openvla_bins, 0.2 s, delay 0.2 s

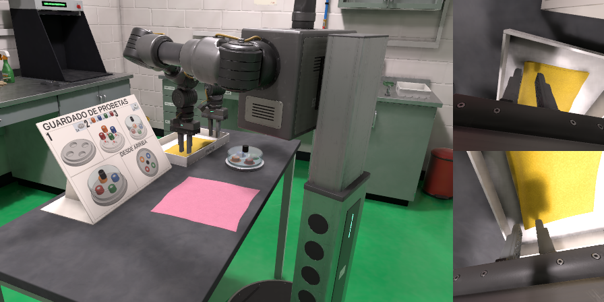R -55 -78 1551, -3 93 36, -89 -19 42, 24. L -162 -6 1364, -3 94 35, -89 -19 42, 24. Base. Camera 532, 3 -93 -36

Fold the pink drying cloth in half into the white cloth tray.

134 132 100 128 128 128 57 117 125 108 128 128 128 57 128 128 128
